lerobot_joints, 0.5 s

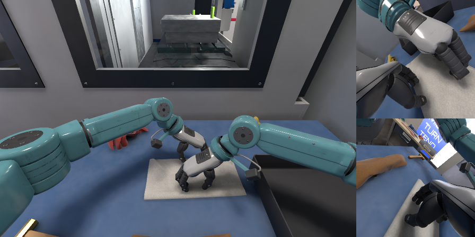R joints 85 35 -81 100 95 -59 -34, 484 -52 23, 0 0 -100, -3 100 0, 38, tips 15 20 124, 21 74 126, 4 74 125. L joints 92 8 -86 58 104 -58 -46, 586 -47 22, 0 0 -100, -3 100 0, 38, tips 15 -20 124, 21 -73 125, 4 -74 125. Torso joints 200. Base. Head 0 36. Camera 203 0 469, 81 0 -58, 0 -100 0
{"right_j1.pos": 85.2, "right_j2.pos": 35.3, "right_j3.pos": -80.9, "right_j4.pos": 99.7, "right_j5.pos": 95.2, "right_j6.pos": -59.1, "right_j7.pos": -33.8, "right_grip.pos": 40, "right_thumb_x.pos": 15.0, "right_thumb_y.pos": 20.2, "right_thumb_z.pos": 124.3, "right_index_x.pos": 21.2, "right_index_y.pos": 73.7, "right_index_z.pos": 125.6, "right_middle_x.pos": 4.2, "right_middle_y.pos": 73.5, "right_middle_z.pos": 125.1, "left_j1.pos": 91.8, "left_j2.pos": 7.9, "left_j3.pos": -85.6, "left_j4.pos": 58.4, "left_j5.pos": 104.4, "left_j6.pos": -58.4, "left_j7.pos": -45.7, "left_grip.pos": 40, "left_thumb_x.pos": 15.2, "left_thumb_y.pos": -20.3, "left_thumb_z.pos": 124.3, "left_index_x.pos": 20.6, "left_index_y.pos": -73.3, "left_index_z.pos": 125.0, "left_middle_x.pos": 3.9, "left_middle_y.pos": -73.8, "left_middle_z.pos": 124.9, "t1.pos": 199.8, "forward.pos": 0.0, "left.pos": 0.0, "turn_left.pos": 0.0, "pan.pos": -0.1, "tilt.pos": 35.6}

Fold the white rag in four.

{"right_j1.pos": 84.6, "right_j2.pos": 35.3, "right_j3.pos": -81.1, "right_j4.pos": 99.5, "right_j5.pos": 94.8, "right_j6.pos": -58.7, "right_j7.pos": -34.1, "right_grip.pos": 40, "right_thumb_x.pos": 15.2, "right_thumb_y.pos": 20.3, "right_thumb_z.pos": 124.3, "right_index_x.pos": 21.2, "right_index_y.pos": 73.6, "right_index_z.pos": 125.6, "right_middle_x.pos": 4.0, "right_middle_y.pos": 73.8, "right_middle_z.pos": 125.1, "left_j1.pos": 91.3, "left_j2.pos": 7.8, "left_j3.pos": -85.6, "left_j4.pos": 58.1, "left_j5.pos": 104.2, "left_j6.pos": -58.1, "left_j7.pos": -46.1, "left_grip.pos": 40, "left_thumb_x.pos": 14.8, "left_thumb_y.pos": -19.8, "left_thumb_z.pos": 124.4, "left_index_x.pos": 20.6, "left_index_y.pos": -73.4, "left_index_z.pos": 125.0, "left_middle_x.pos": 3.8, "left_middle_y.pos": -74.1, "left_middle_z.pos": 124.9, "t1.pos": 199.9, "forward.pos": 0.0, "left.pos": 0.0, "turn_left.pos": 0.0, "pan.pos": -0.1, "tilt.pos": 35.6}
